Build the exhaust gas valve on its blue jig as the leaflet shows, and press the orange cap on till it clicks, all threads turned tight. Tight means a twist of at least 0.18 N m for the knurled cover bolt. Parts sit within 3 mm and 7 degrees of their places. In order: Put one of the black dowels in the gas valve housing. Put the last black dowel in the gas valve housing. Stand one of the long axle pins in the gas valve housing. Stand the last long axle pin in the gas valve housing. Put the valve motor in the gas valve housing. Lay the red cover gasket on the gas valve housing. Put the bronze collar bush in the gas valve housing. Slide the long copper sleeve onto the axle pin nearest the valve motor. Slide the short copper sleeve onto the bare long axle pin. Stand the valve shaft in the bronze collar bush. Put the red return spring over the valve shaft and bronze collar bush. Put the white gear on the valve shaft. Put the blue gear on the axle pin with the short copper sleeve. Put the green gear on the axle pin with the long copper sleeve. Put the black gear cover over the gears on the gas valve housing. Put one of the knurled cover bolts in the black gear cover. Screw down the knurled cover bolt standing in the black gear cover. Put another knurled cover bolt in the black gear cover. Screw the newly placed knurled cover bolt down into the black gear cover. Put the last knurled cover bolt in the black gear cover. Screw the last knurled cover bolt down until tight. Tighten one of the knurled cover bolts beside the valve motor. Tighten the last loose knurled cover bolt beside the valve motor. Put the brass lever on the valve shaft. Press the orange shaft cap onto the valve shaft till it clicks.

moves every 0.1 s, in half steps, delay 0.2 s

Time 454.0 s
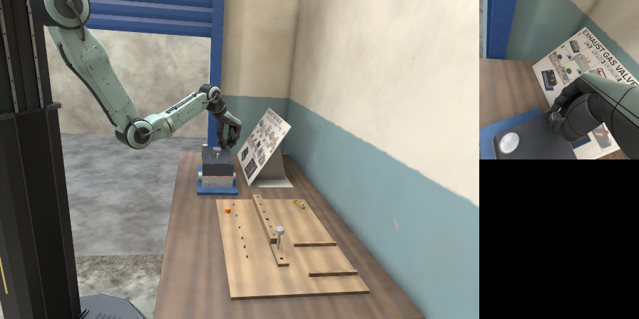C519 R494601594500600500576500565015t519537648i531571650m508572650r487551568e418572512

R499500502498570499500
R499500502497572501500
R499500502499574502500
R499500502497576501500
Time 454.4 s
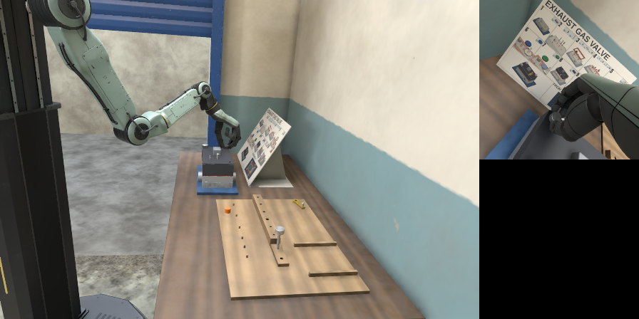C519 R494601594500600501599500517015t519537648i531571650m508572650r487551567e415571517

R499500502497580501500t504517495
R499500502497580501500
R499500502497574501500
R499500502497570501500
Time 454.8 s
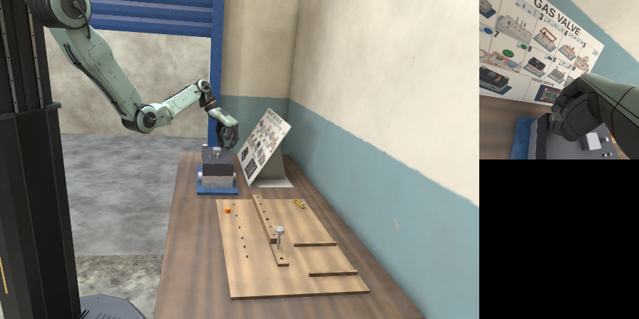C519 R494601594500600501591500459015t519537648i531571650m508572650r487551567e418563529

R500498500499562502500
R500498500499538502500
hold
hold
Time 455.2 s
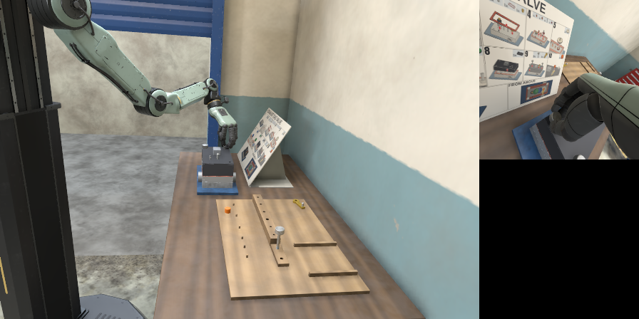C519 R494601594501600500562500421015t519537648i531571650m508572650r487551567e425550542

Rt504516496
Rt502508498i499496499m500496498
Rt499500500i499500500m500501500
Ri500501500
R500500500t500499500m500501500
Ri500501500m500501500
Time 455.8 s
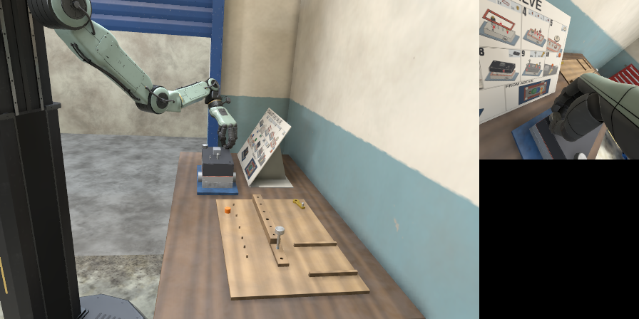C519 R494601594500600500560500420018t519536649i531573650m508573650r487551567e426548543

Rt500499500i500501500m500502500
Rt500495500i500506500m500506500r500499501
R500498500t501492500i500508500m500509500r500498506
R500482500t501495500m500506500r500499507
R505466496t501499500r500500508
R522464478500496500500t500502500r500499506
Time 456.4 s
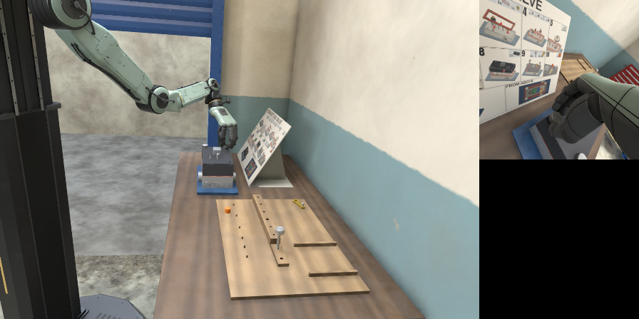C519 R494601594500600500560500420029t519531649i531579650m508579650r487550569e426548543

R541472454500492500500r500498505
R561478431500490500500t500501500r500499503
R574482417500488500500
R576484409500488500500
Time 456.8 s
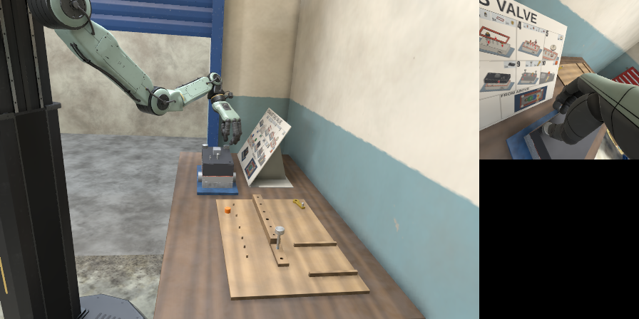C519 R498594589500600500562500422033t519530649i531582650m508582650r487549578e428550540

R570486406500486500500
R566486402498486499500
R563486400498486499500
R559484398500486500500
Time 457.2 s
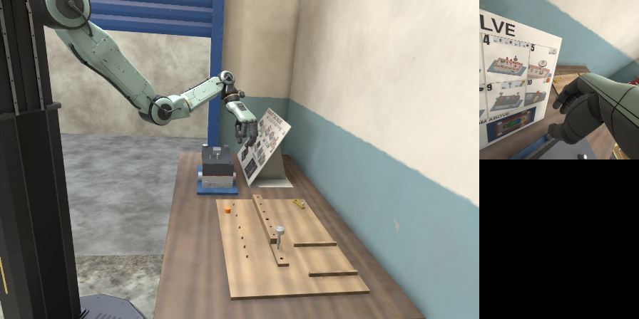C519 R515590570499600500570501428032t519530649i531582650m508582650r487549580e433556529

R556486396500486500500
R550484393499486497500
R545484390499486497500
R541484390498486499500
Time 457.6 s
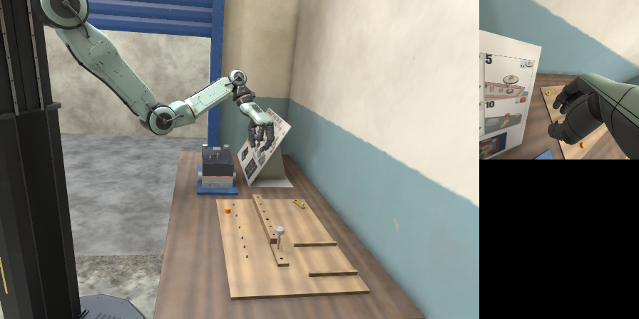C519 R528587547499600500577501437032t519530649i531582650m508582650r487549580e437560516

R536486387500486500500
R530486384501486498500
R524488383498486499500
R519490384498486499500
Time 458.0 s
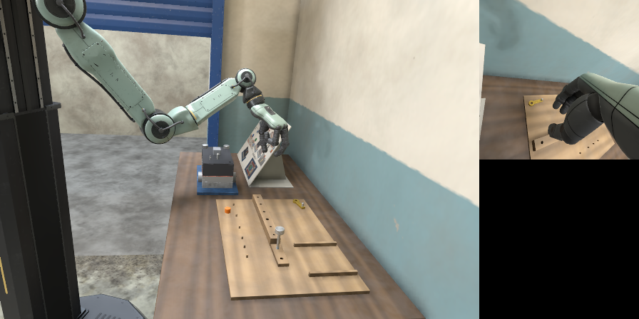C519 R537584523499600500584501446032t519530649i531582650m508582650r487549580e439564503

R514494384500486500500
R511498382500486500500
R505500379500486500500
R500506381501486498500
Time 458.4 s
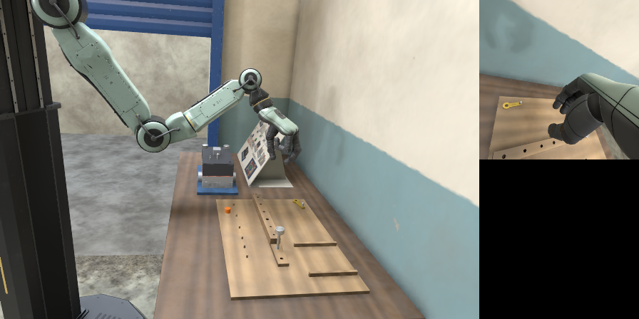C519 R541582497499600500590501456032t519530649i531582650m508582650r487549580e439567490

R495514382499486497500
R489522384498486499500
R485532387500488500500
R484548393500490500500
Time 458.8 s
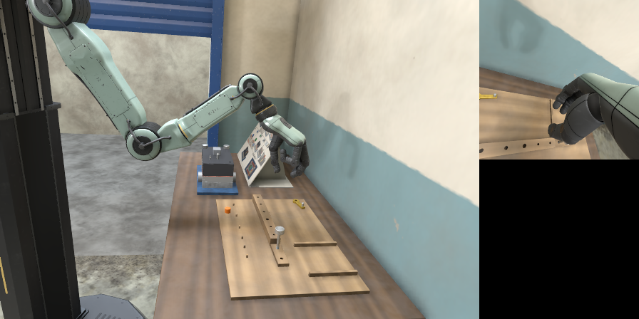C519 R541583471500600500594500466032t519530649i531582650m508582650r487549580e437569477

R485562404498490499500
R486574426498492499500
R489578450500494500500
R493568476
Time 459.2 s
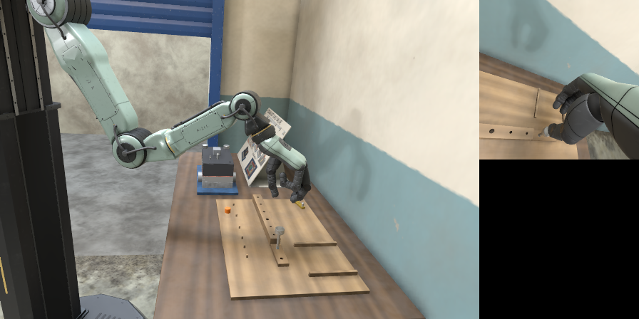C519 R538593447500600500597500475032t519530649i531582650m508582650r487549580e431572467

R496548491
R499524497
hold
hold
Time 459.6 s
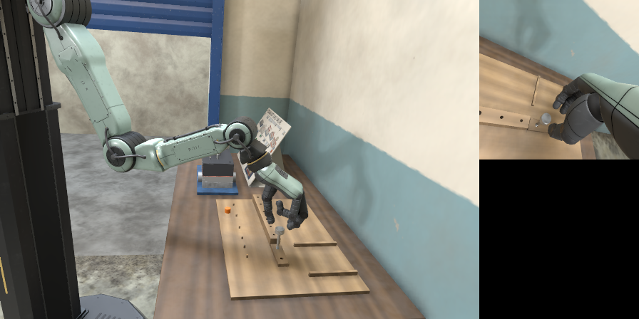C519 R536607440499600500597501478032t519530649i531582650m508582650r487549580e427574465

R499500502
hold
hold
R502512513t500499500i500501500m500501500
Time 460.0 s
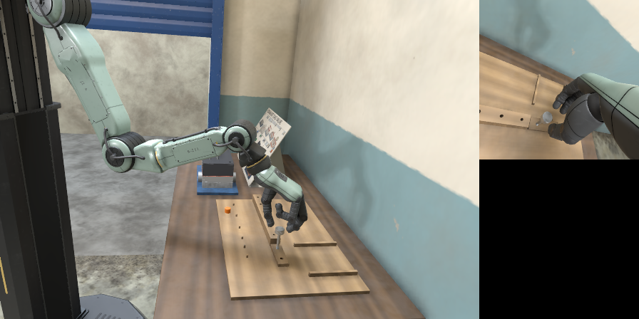C519 R536608440500600500597500477032t519530649i531582650m508582650r487549580e426574466

R505524524
R503526520
R502520508
hold
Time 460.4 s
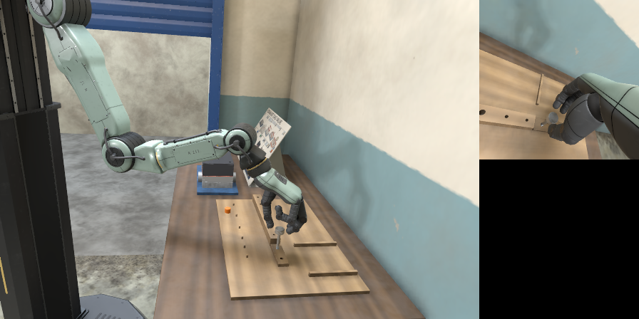C519 R537612443499600500597501478034t519530649i531583650m508583650r487549580e426574467

R499502497
hold
hold
Rt500502500i500497500m500497500
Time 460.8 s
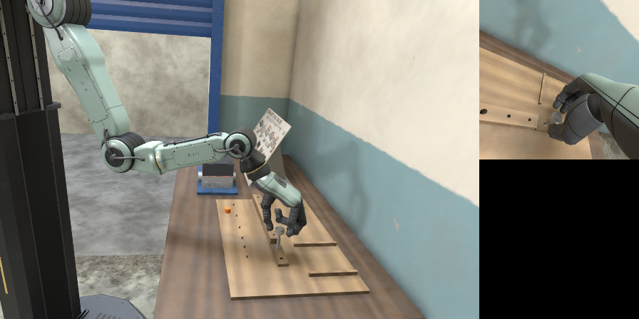C519 R537614443500600500597501477034t519529649i531583650m508583650r487549580e425575467

Rt500505500i500494500m500494500
Rt500505500i500494500m500494500
Rt500505500i500494500m500494500
Rt500504500i500494500m500494500
Rt500504500i500494500m500494500
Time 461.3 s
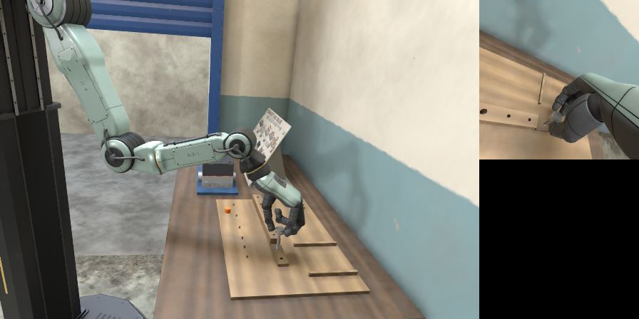C519 R537614443500600500597500477024t519534649i531577650m508577650r487549580e425575467

Rt500499500i500493500m500498500
Rt500504499i499498499m500497499
Rt501512497i499497498m499495497r500500497
Rt502515496i499497498m499495497r500500496
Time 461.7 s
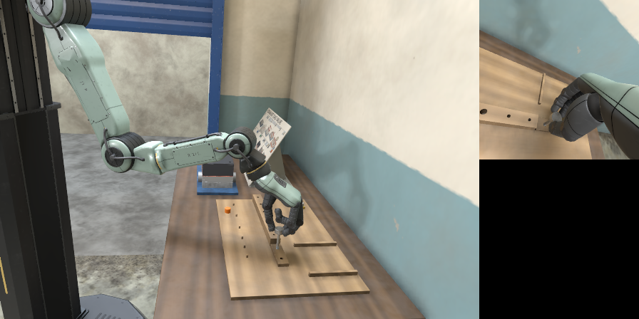C519 R537614443500600500597500477018t519534649i531571651m508572651r487549580e425575467

R500496500i499495498
R500482500t501512497i499493498m500493498r500500497
R500464500r500500497
R500454500r500500497
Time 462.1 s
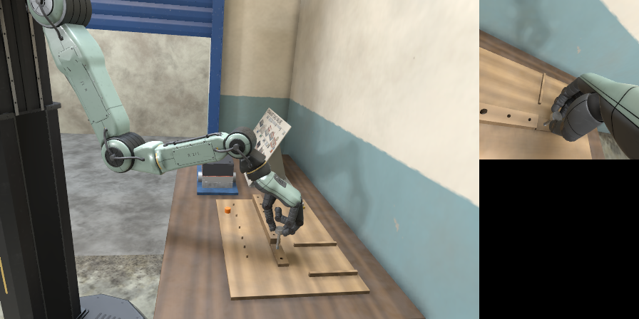C519 R536613444499600500597501477016t520537648i531572650m508572650r487549576e425575467

R500450504500498500500t501513497m500493497r500501497
R491450525500488500500t501515496i498493498r500501497
R482450549500478500500t501517495i498492497m499492496r500501497
R472456578500464500500r500501497
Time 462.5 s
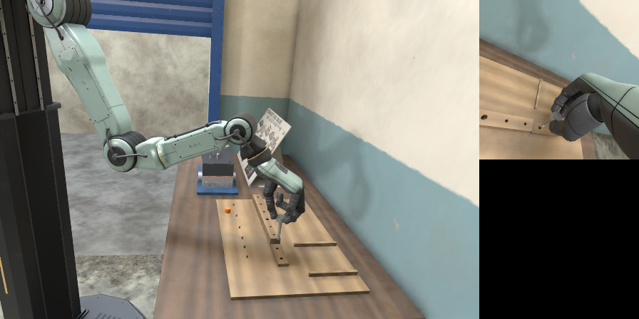C519 R536603444500600500598500479016t520537649i531571650m508572650r487549572e427574467

R464464601500452500500
R460472613501446503500r500501498
R458476616501444503500
R458478616502446501500
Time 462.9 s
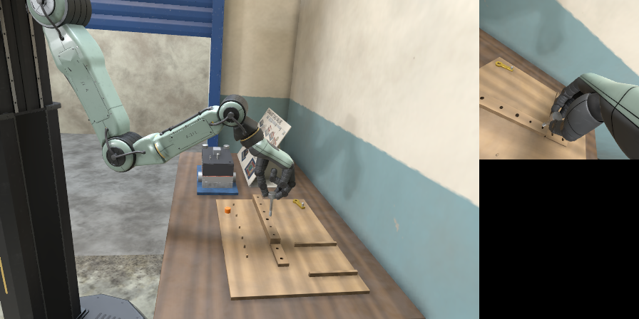C519 R530594463501600499600499508015t520537649i531571650m507572650r487550568e425575470

R458478616502446501500
R458478616501444503500
R458480616503444504500
R458478616503444502500
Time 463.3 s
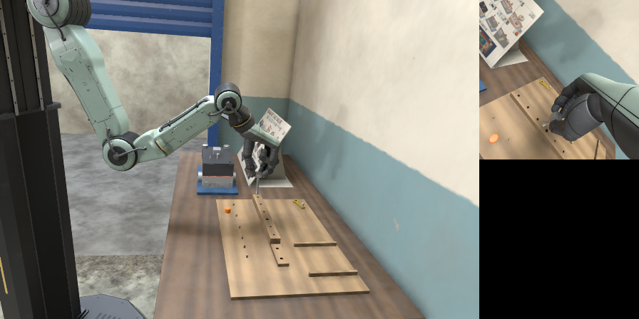C519 R521589488501600499588500547015t520537649i531571650m507572650r487551567e423576475

R459478615502446501500
R458478616502446501500
R457478618503444502500
R458480616503444504500
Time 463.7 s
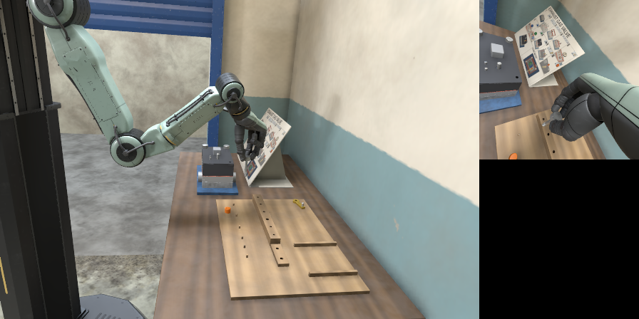C519 R512584513501600499562500579015t520537649i531571650m507572650r487551567e425575480

R459484615501446503500
R462494605502450501500t500517495r500501500
R468504590502458501500
R478516561502472501500
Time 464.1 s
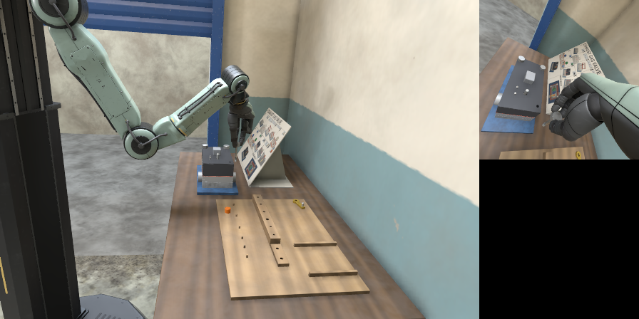C519 R503581538501600499525501597015t520537649i531571650m507572650r487551567e431572489

R488526530503486502500
R497518510
R499506502502498501500
hold
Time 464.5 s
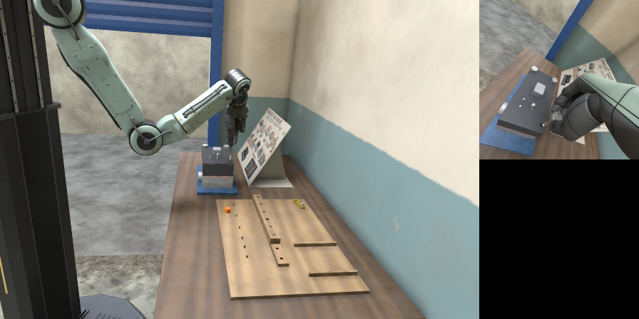C519 R499585549500600500507500600015t519537649i531571650m507572650r487552567e432570494

hold
R499506502
R499512502
R498512499
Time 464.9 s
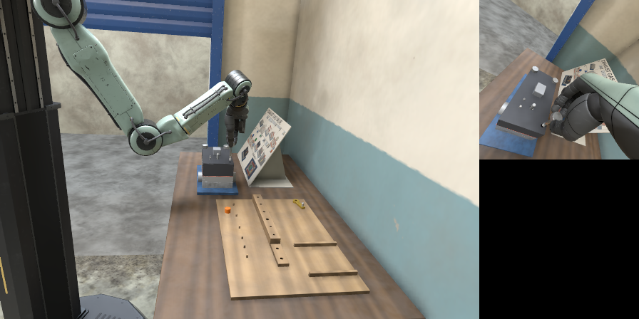C519 R499585549500600500507500600015t519537649i531571650m507572650r487552567e432570494

R498510499
R500506500
hold
hold
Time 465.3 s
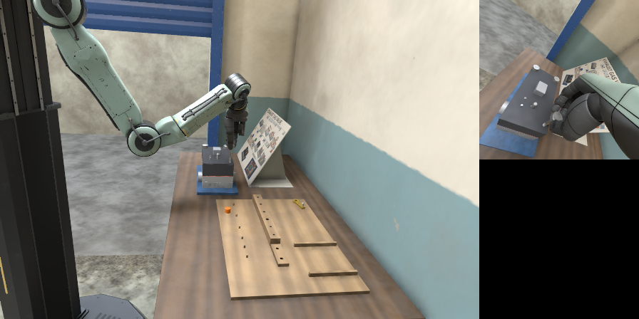C519 R499588549500600500507500600015t519537649i531571650m507572650r487552567e431571494

hold
R500514500
R500528500
R498534499
R500532500
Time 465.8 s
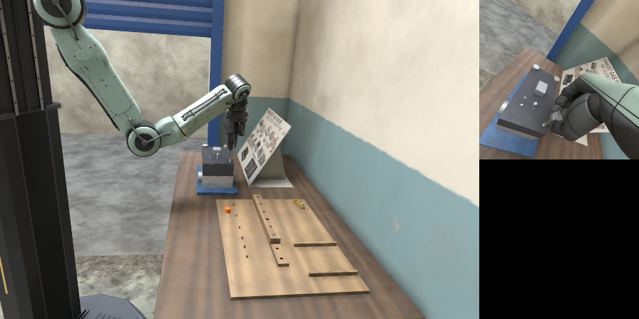C519 R499589549500600500507500600015t519537649i531571650m507572650r487552567e430571494

R500534500
R500532500
R501524498
R501516498
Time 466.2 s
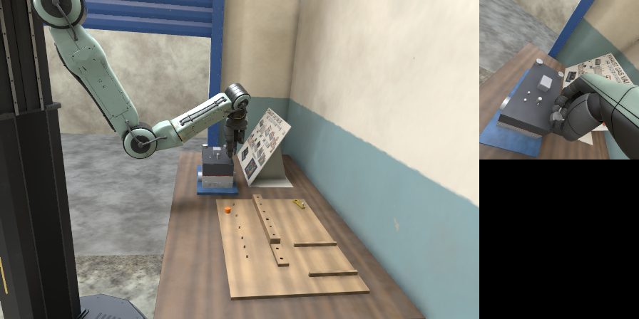C519 R499596549500600500507500600015t519537649i531571650m507572650r487552567e428573493

hold
hold
hold
hold
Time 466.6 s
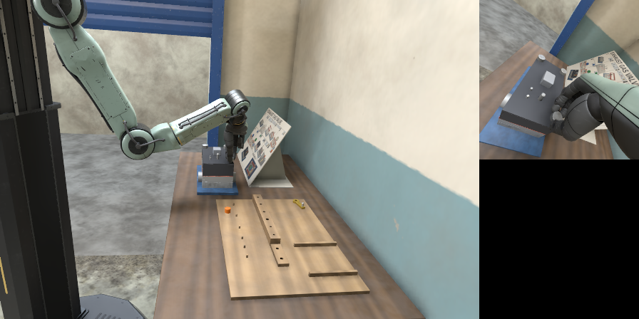C519 R499600549500600500507500600015t519538648i531571650m507572650r487552567e427573492

hold
R500500500500502500500
R500500500500510500500
R502500501501538498500
R502500501500566500500
R500500500500576500500
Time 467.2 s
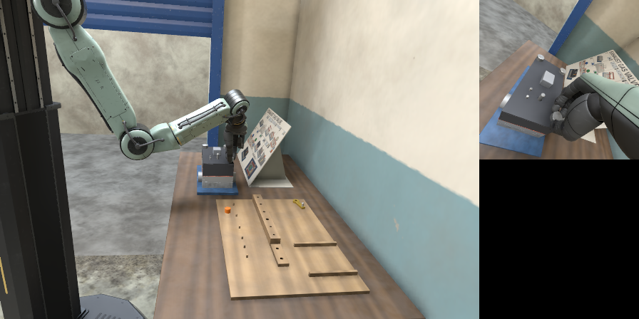C519 R499600549500600500510500600015t519538648i531571650m507572650r487552567e426574492

R500500500499576497500
R500500500499574497500
R500500500500572500500
R500500500500570500500
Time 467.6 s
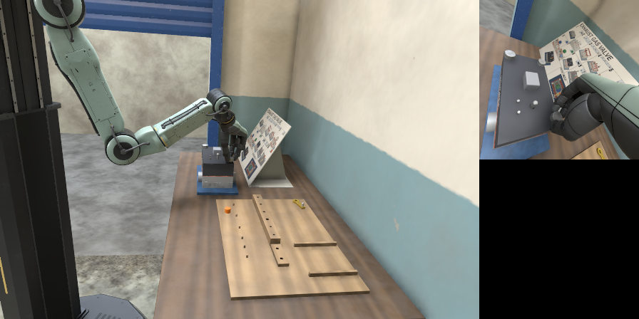C519 R499600549500600500559500580015t518538648i531571650m507572650r487552567e414578491

R500500500500570500500
R500500500500572500500
R500500500498572499500
R500500500498574499500
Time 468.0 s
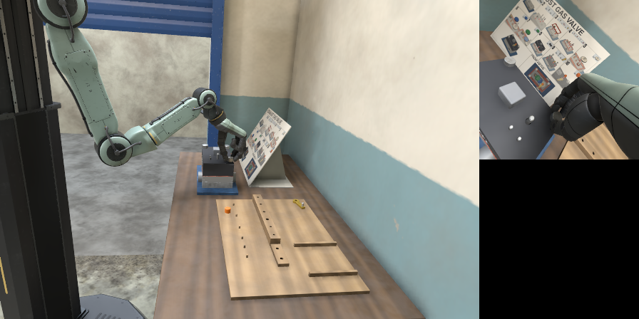C519 R499600549500600500592500538015t518538648i531571650m507572650r487552567e407580492

R500500500500576500500
R500500500500578500500
R500500500497582501500
R500500500497586501500
